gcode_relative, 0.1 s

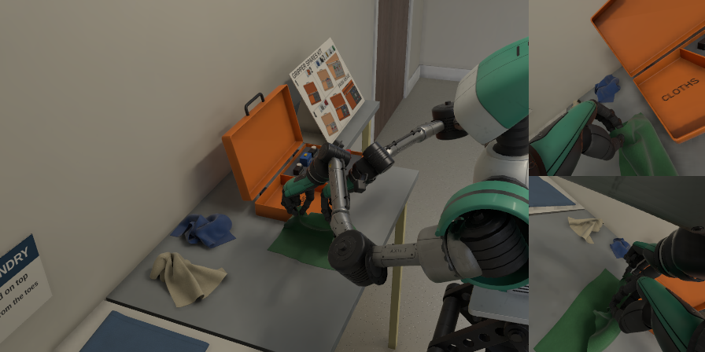R 446 -107 914, 0 1 -100, 100 4 0, 0, tips 17 49 120, 23 56 125, 2 50 122, -10 43 56, -22 42 51. L 551 -113 911, -1 0 -100, -100 -7 1, 0, tips 16 -42 122, 23 -56 124, 6 -56 124, -10 -43 56, -22 -42 51. Base. Camera 9 1129 1838, 39 -76 -51, -90 -42 -6

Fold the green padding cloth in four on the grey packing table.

T1 G91 G1 X-0.2 Y-4.3 Z11.3
T2 G91 G1 X0.0 Y-3.4 Z12.1
